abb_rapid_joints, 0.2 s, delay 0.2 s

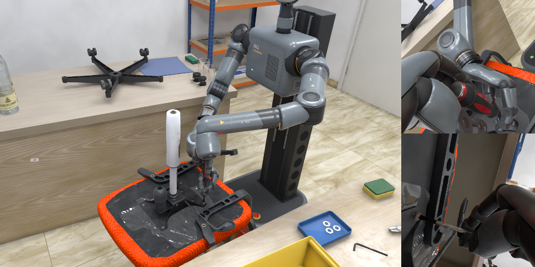R joints 35 -2 -44 42 -76 35 16, 565 219 696, 68 52 -51, -61 79 0, 0, tips 17 45 123, 24 53 125, 6 47 124, -13 52 120. L joints 62 59 -64 74 126 -81 -88, 571 231 826, -6 -6 -100, 32 94 -8, 42, tips 19 -16 124, 26 -75 124, 6 -74 124, -13 -41 60. Torso joints 589. Camera 1092 1025 1584, -45 -71 -54, -86 52 3
T_ROB_R: MoveAbsJ [35.0,-1.9,-44.3,42.1,-75.8,35.3,15.7], vmax, fine, tool0;
T_ROB_R: g_MoveTo 0.0;
T_ROB_R: Set_thumb [17.2,44.9,122.6];
T_ROB_R: Set_index [24.0,53.5,125.2];
T_ROB_R: Set_middle [5.6,46.9,124.4];
T_ROB_R: Set_ring [-13.1,52.5,120.2];
T_ROB_L: MoveAbsJ [61.7,59.1,-63.5,74.0,125.6,-81.1,-88.1], vmax, fine, tool0;
T_ROB_L: g_MoveTo 42.3;
T_ROB_L: Set_thumb [18.7,-16.0,123.7];
T_ROB_L: Set_index [26.1,-75.2,124.4];
T_ROB_L: Set_middle [5.6,-74.5,124.3];
T_ROB_L: Set_ring [-13.3,-41.2,60.4];
Set_torso [588.6];

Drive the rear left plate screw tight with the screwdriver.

T_ROB_R: MoveAbsJ [35.0,-1.6,-44.5,42.7,-76.0,35.2,16.3], vmax, fine, tool0;
T_ROB_R: Set_thumb [17.2,48.9,121.6];
T_ROB_R: Set_index [23.0,46.0,123.2];
T_ROB_R: Set_middle [5.6,44.9,123.4];
T_ROB_R: Set_ring [-13.0,53.0,120.2];
T_ROB_L: MoveAbsJ [60.7,77.1,-72.5,100.9,116.5,-42.4,-39.0], vmax, fine, tool0;
T_ROB_L: g_MoveTo 44.2;
T_ROB_L: Set_thumb [17.0,-16.1,123.7];
T_ROB_L: Set_index [26.5,-77.0,124.3];
T_ROB_L: Set_middle [5.6,-76.6,124.3];
T_ROB_L: Set_ring [-13.3,-40.2,65.8];
Set_torso [586.8];
